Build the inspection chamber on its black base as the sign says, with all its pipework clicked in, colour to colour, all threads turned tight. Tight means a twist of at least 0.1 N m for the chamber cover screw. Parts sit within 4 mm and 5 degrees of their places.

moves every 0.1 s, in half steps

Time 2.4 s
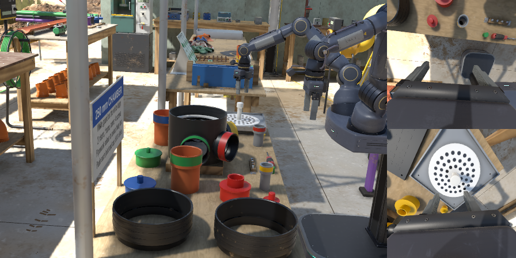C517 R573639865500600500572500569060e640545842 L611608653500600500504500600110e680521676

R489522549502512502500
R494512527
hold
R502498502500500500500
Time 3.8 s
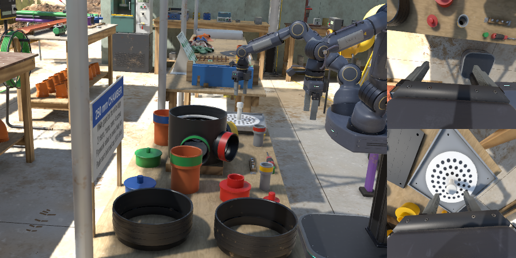C517 R572641870500600500575500566060e638549845 L611608653500600500504500600110e680521676

hold
R502502500
R504518499
R506538499
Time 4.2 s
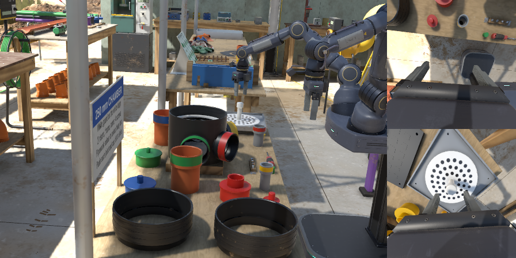C517 R572644869500600500575500566060e638549845 L611608653500600500504500600110e680521676

R506556499
R504566501
R502568500
R502566500
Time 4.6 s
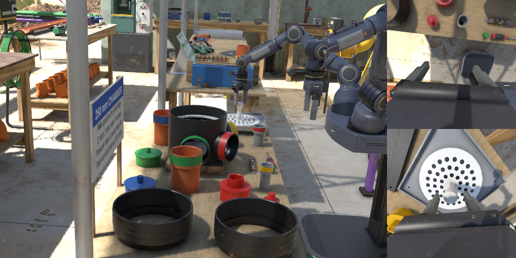C517 R572657870500600500575500566060e635555846 L611608653500600500504500600110e680521676

R502552500
R502536500
R502518498
hold
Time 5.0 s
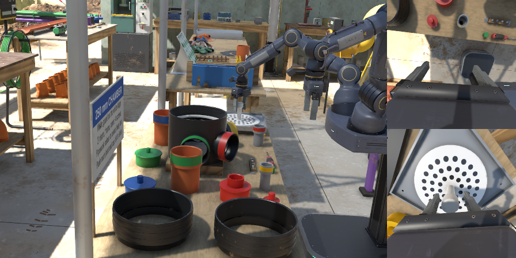C517 R573664870500600500575500566060e632559847 L611608653500600500504500600110e680521676

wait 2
R500498500500500500460
R500498500500500500460
R502498500500500500460
hold
